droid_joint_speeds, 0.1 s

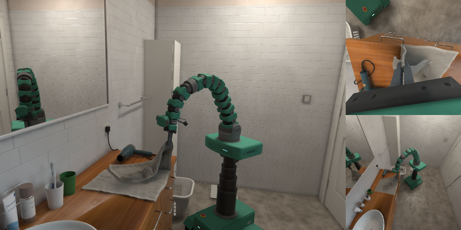R joints -1 12 -5 19 10 20 26, 633 69 359, 12 2 -99, 39 92 7, 5. Torso joints 277. Camera 1345 1153 799, -55 -81 -20, -83 55 3

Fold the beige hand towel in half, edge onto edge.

[0.07, -0.09, 0.08, 0.18, -0.10, -0.13, -0.28, 1.00, 0.000]
